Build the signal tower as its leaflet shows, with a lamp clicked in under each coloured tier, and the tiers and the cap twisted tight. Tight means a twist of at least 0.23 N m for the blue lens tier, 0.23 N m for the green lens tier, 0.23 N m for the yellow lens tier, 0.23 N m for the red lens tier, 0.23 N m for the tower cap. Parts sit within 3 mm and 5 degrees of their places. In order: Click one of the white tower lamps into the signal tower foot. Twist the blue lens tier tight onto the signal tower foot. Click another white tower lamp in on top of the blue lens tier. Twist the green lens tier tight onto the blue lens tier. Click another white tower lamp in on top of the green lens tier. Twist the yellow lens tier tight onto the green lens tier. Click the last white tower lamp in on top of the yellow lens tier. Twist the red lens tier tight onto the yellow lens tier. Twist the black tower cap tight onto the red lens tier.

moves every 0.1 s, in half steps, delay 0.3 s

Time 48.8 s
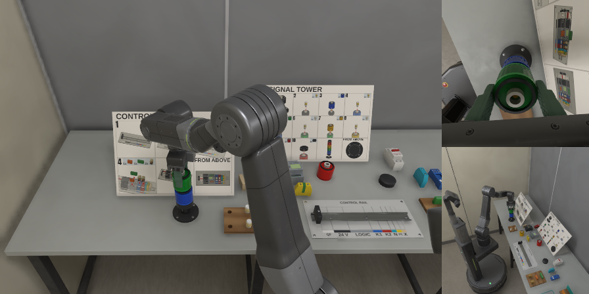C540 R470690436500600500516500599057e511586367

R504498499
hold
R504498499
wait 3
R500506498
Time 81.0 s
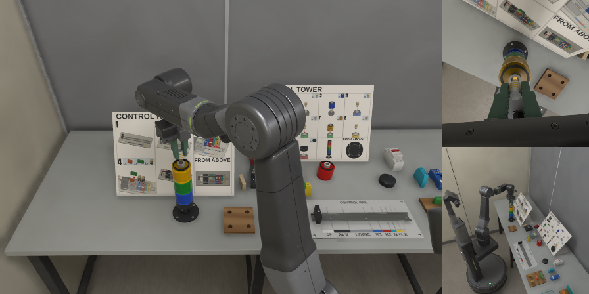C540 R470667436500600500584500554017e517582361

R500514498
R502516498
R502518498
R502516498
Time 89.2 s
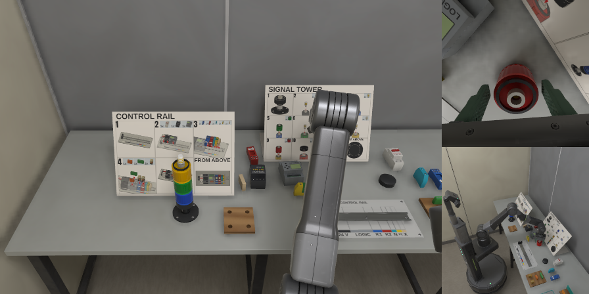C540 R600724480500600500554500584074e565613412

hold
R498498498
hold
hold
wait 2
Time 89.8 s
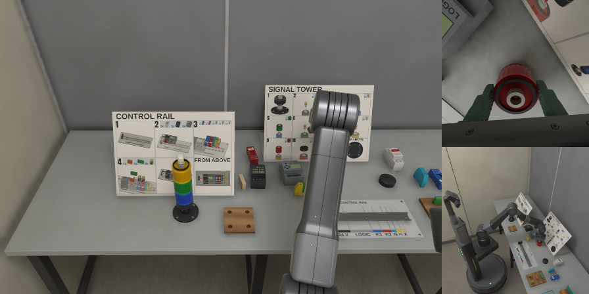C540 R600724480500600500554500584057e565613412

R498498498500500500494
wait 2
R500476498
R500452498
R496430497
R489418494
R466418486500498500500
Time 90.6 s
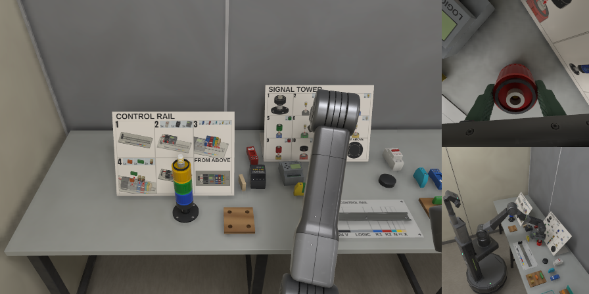C540 R600721480500600500554500584057e565612411

R441426480500496500500
R420438472500494500500
R410448468500492500500
R406456466500492502500
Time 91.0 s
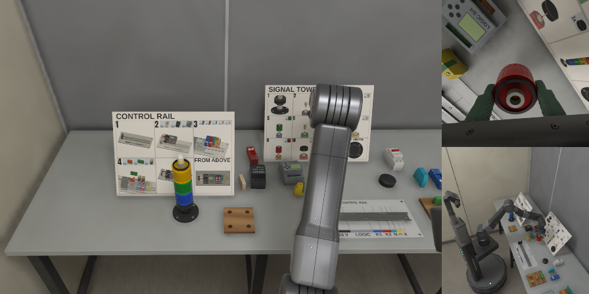C540 R595704479500600500553500585057e562604404

R406458466500492502500
R406458466500492500500
R405456465500492500500
R404456465500492502500
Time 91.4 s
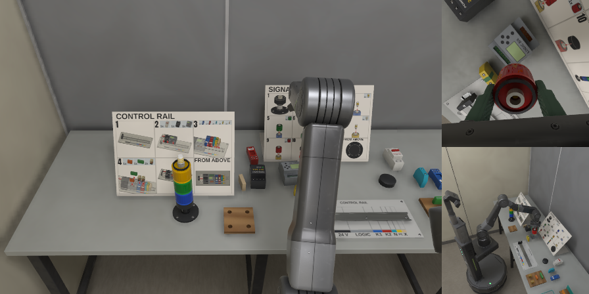C540 R575693472500600500548500588057e552594394

R406458466498492502500
R406458466498492500500
R406456466500492500500
R404458465500492502500
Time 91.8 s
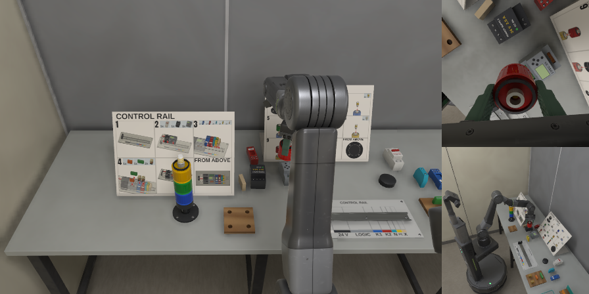C540 R554684465500600500543500590057e543587382

R406458466500492502500
R406458466500492500500
R406458466500492500500
R406458468500492502500
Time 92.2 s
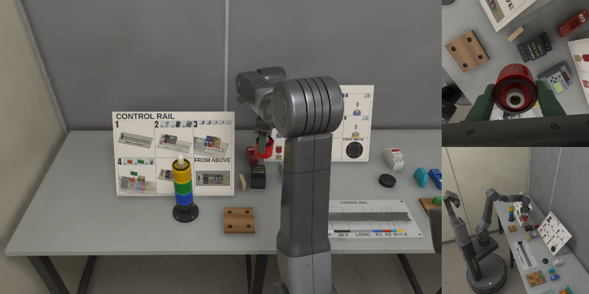C540 R533675458500600500537500593057e536583373

R406456468500492502500
R406458466500492502500
R406458466500492500500
R406458466500492500500
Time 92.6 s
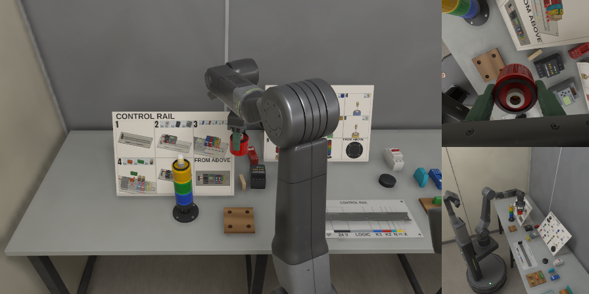C540 R512666450500600500531500595057e531580365

R406460468500492502500
R408466468500492502500
R414476469500490502500
R427494473500490502500
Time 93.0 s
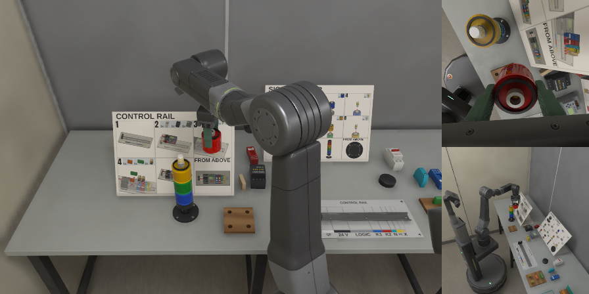C540 R491657443501600500525500597057e527580360

R445516480500494500500
R469540489500496500500
R489552494500494502500
R501546496
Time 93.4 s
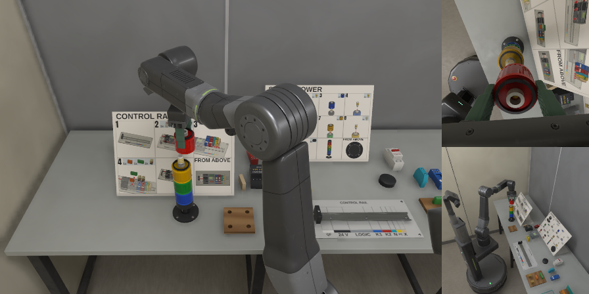C540 R473654437500600500519500598056e521580359

R502532498500498500500
R502516498
hold
hold
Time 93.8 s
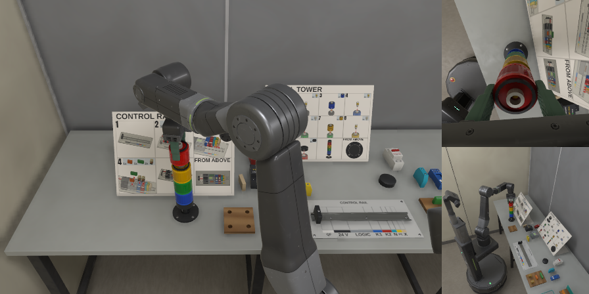C540 R470664436500600500516500599057e518582360

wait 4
R504498499
hold
hold
hold
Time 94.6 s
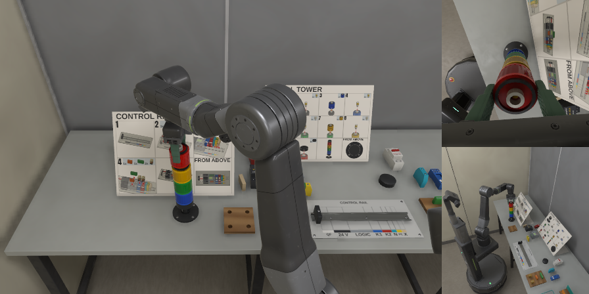C540 R470665436500600500515500599057e518582361

R502508500
R502516500
R502518498
R502512498500504500500
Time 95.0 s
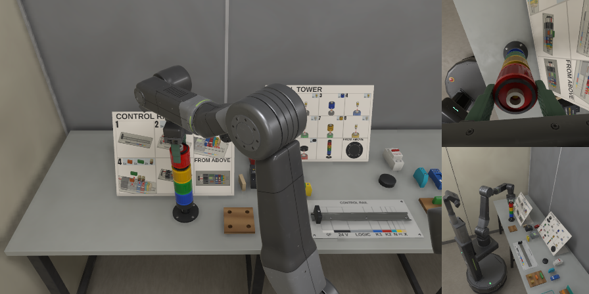C540 R470665436500600500515500599057e518582360

R500506498500528500500
R500506498500558500500
R502506498500584500500
R502506498500602500500
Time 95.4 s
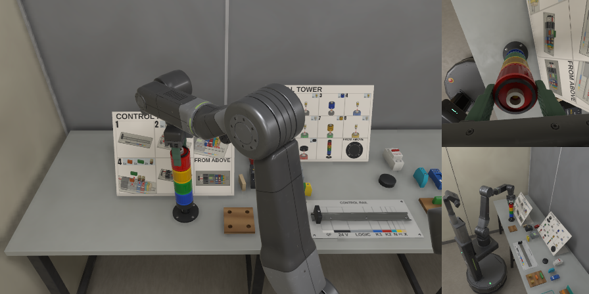C540 R470668436500600500517500599057e517582361

R502504498500608500500
R502504498500608500500
R502504500500602500500
R502504500500592500500
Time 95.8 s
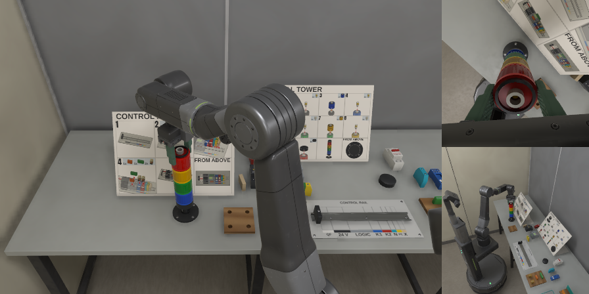C540 R470669436500600500569500572057e517582361

R502502498500574500500
R502502498500554500500
R502502498500538500500
R502502498500526500500
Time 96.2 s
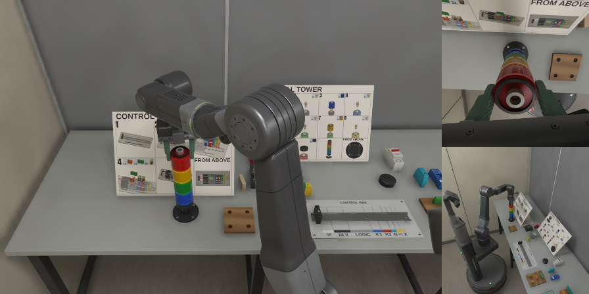C540 R470669436500600500600500505057e517582361

hold
hold
R502498498500500500500
hold
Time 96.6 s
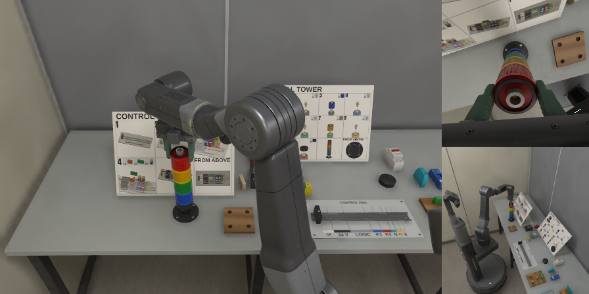C540 R470669436500600500597500478057e517582361

hold
hold
R502498498500500500513
hold
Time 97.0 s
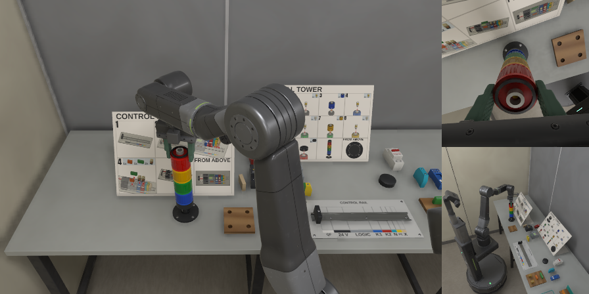C540 R470669436500600500597500477057e517582361

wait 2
R500498498500502500505
R502484500500504500500
R504464501
R516446501500498500500
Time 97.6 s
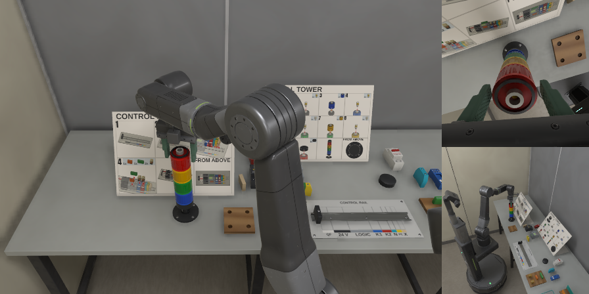C540 R470669436500600500597500477070e517582361

R534438504500492500500
R559452508500486500500
R583474514500484500500
R597496517500484500500
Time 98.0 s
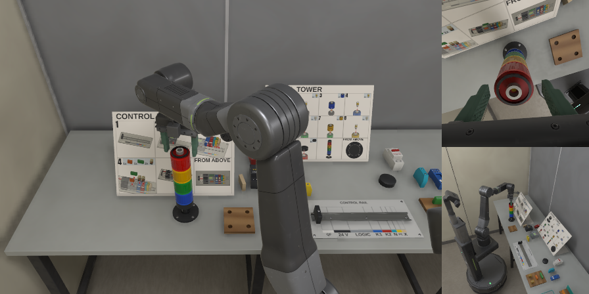C540 R471662437500600500597500476075e519581360

R602512518500486500500
R602522518500488500500
R601526517500488498500
R601530517500488498500
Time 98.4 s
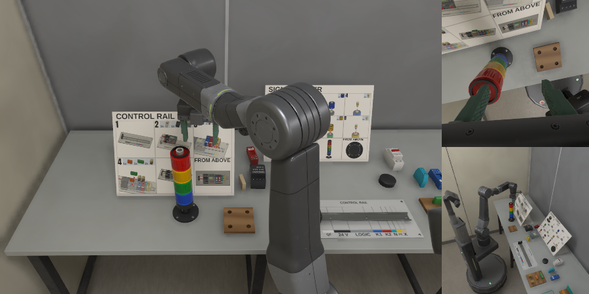C540 R488656440499600500599501487075e526579357

R601530517500488498500
R603530516500490498500
R601530517502490500500
R601530517500488500500
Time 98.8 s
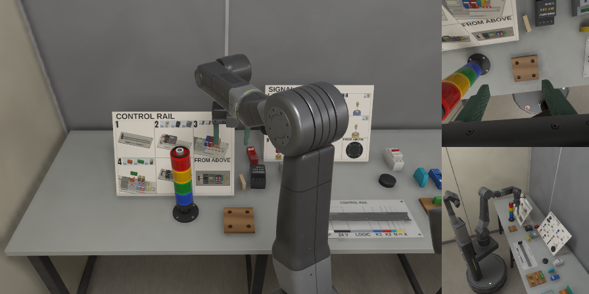C540 R511662444499600500600501497075e533578357

R601528517500488498500
R601528517500490498500
R601528517500490498500
R601530517500488498500
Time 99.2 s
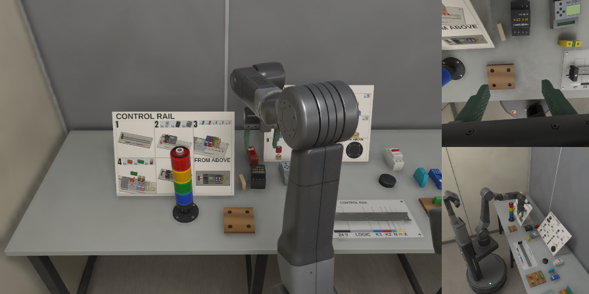C540 R533668448499600499600501505075e538579361

R599530517502488498500
R599530517502488498500
R601528517500488498500
R601528517500490500500
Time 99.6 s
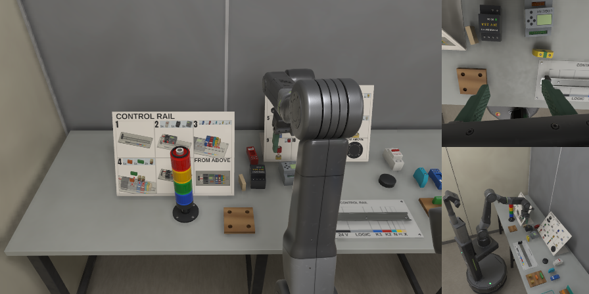C540 R556675452499600499599501514075e543581368

R599528517500490500500
R599530517500488498500
R599530517500488498500
R599528517502488498500
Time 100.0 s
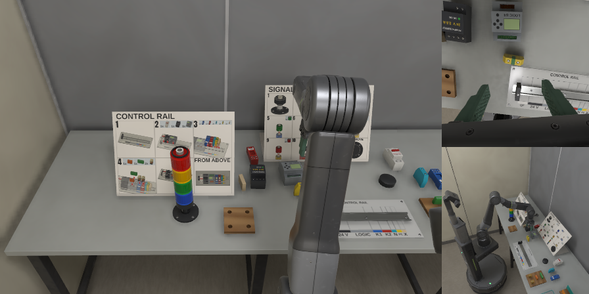C540 R578682456499600500597501523075e551585377

R599528517502490498500
R599528515500490498500
R599528515500488498500
R599528517500488500500
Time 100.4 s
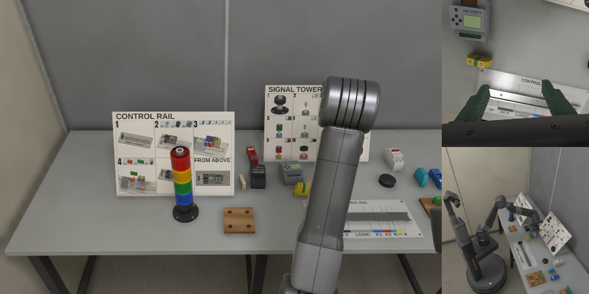C540 R601689461499600500595501532075e561591387

R599528517500488500500
R599530517502490498500
R599528517502490498500
R595530514500488498500
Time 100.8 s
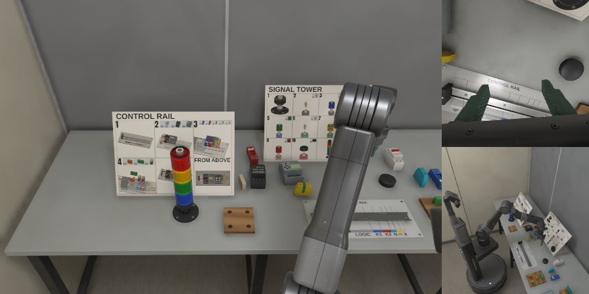C540 R623696465499600499592501540075e574600395

R587534513500488498500
R569536512500490500500
R551538509502492500500
R530536503502494498500
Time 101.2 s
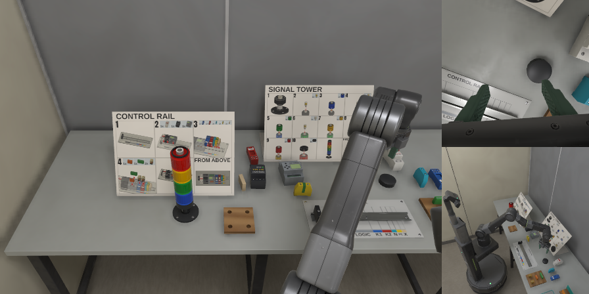C540 R645703469500600499588501548075e587613403

R512530500500496498500
R502518500
hold
R498498498
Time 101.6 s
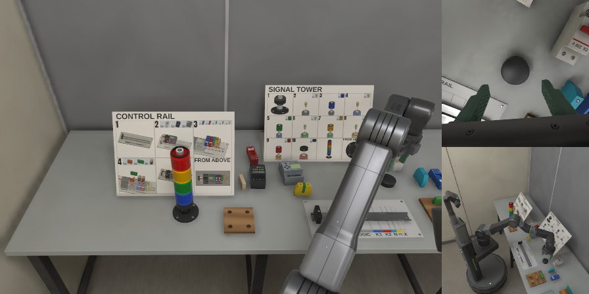C540 R657711471499600500584501554075e595625407

hold
hold
hold
hold
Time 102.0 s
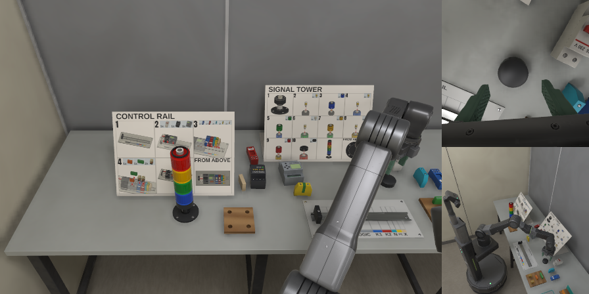C540 R658714471500600500584500555075e596626408

R496496497
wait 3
R494520499
R492544499
R494558497
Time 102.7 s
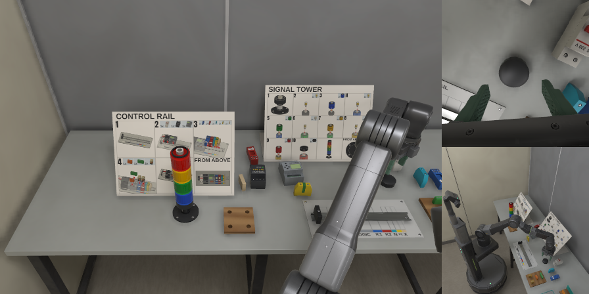C540 R657714471500600500584500554075e596626408

R498560498
R498550498
R498534498
R498514498
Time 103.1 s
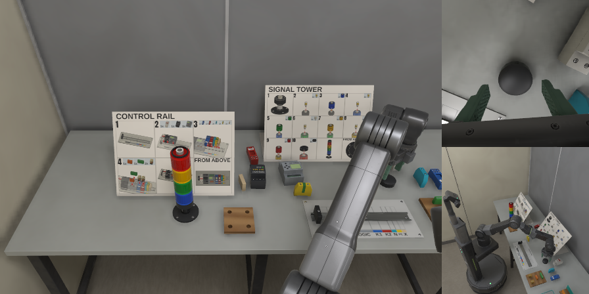C540 R656722471500600499584501554075e596628410

hold
hold
R500498500502500500477
hold
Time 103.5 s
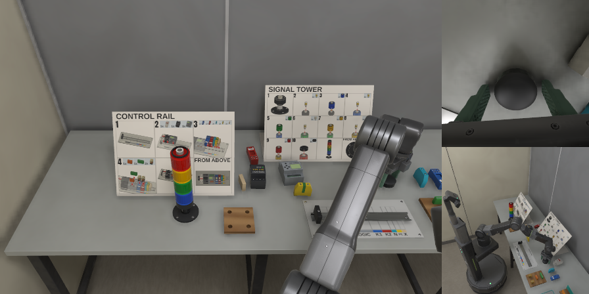C540 R656730471500600499584501554075e597632411

hold
R498498498
hold
hold
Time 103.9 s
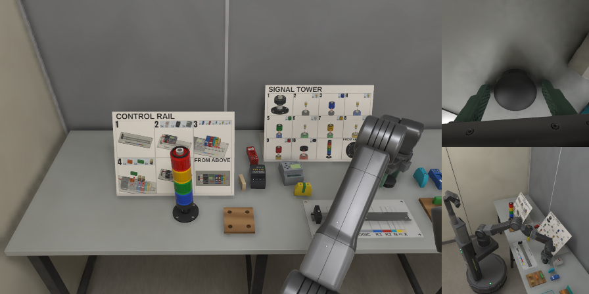C540 R656730471500600500584500554075e597632411

hold
R498498498500500500494
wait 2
R500476498
R498452498
R496432497
R489422496500498500500
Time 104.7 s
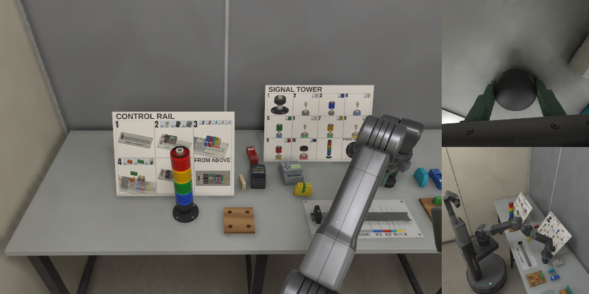C540 R656730471500600500584500554057e597632411

R465422492500496500500
R440432486500492500500
R418444482498490500500
R406456480498488500500
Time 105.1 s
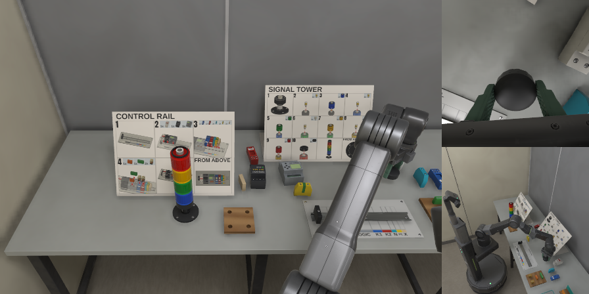C540 R655717471500600500584500555057e595625408

R402464481500488500500
R400466479500488502500
R400466479500486502500
R400466479500486500500
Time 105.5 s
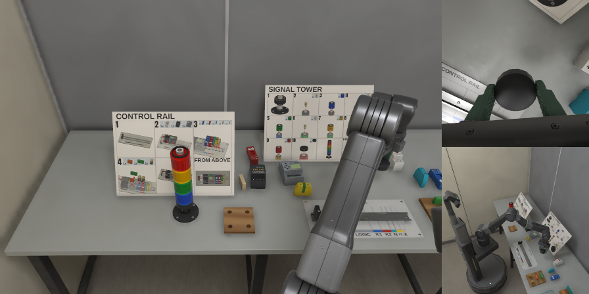C540 R639705468500600500579500561057e583610402

R398466478500488500500
R398466480500488502500
R400466481500488502500
R400466479500488500500
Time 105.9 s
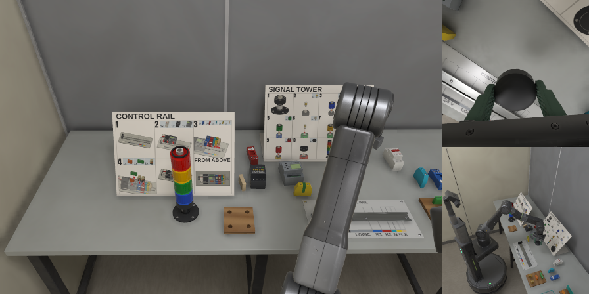C540 R616697463500600500573500569057e570598394

R400466479500488500500
R400466479500488502500
R400466479500488502500
R400466479500486500500
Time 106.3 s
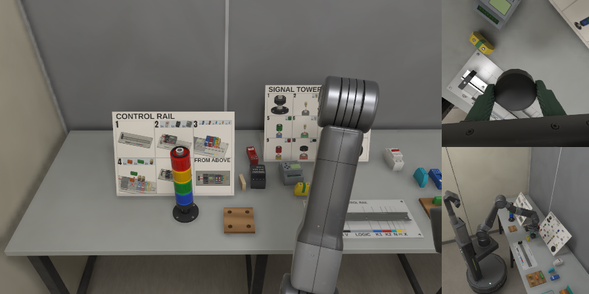C540 R594690459500600500566499575057e558589385

R400466479500486500500
R400466479500488502500
R400466479500488502500
R400466479500488500500
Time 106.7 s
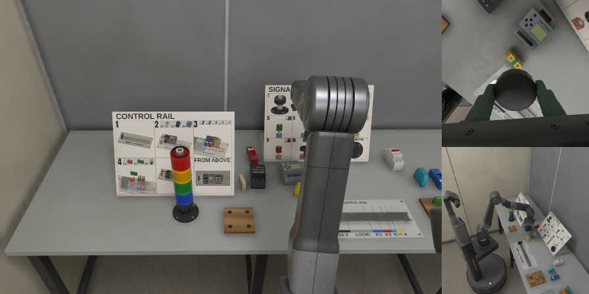C540 R572683455500600500558499581057e548583375

R400466481500488500500
R400468479500488502500
R400468479500488502500
R400466479500488502500
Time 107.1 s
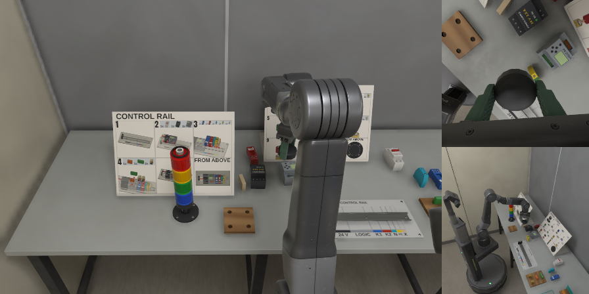C540 R550676451501600500550499586057e541580366

R400466481500486502500
R402466481500486500500
R402468481500488500500
R400466481500488502500
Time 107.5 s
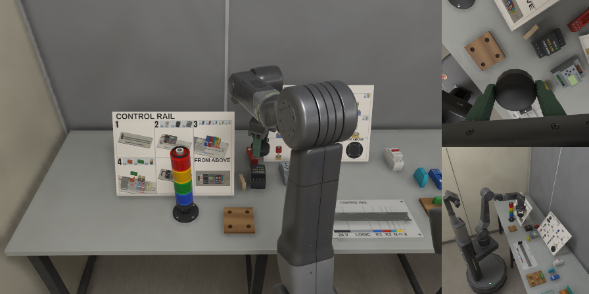C540 R527669446500600500542499591057e536578359

R400468479500488502500
R402468479500488502500
R402468481500488502500
R404468481500488500500
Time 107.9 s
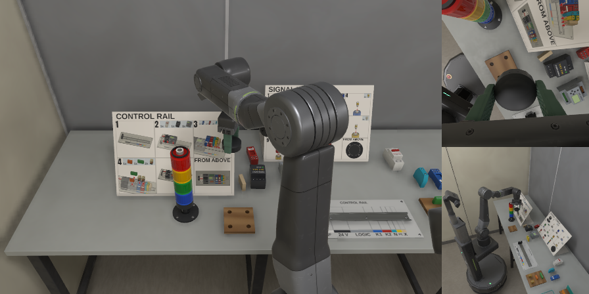C540 R505661442500600500533499595057e531578357

R414474483500488500500
R427482485500488502500
R449500489500490502500
R469514493500494502500
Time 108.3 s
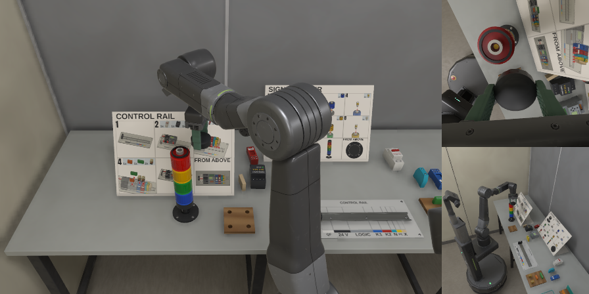C540 R483654438501600500524499597057e525579357

R485524495500496500500
R496524497500496500500
R502514498
R504504499
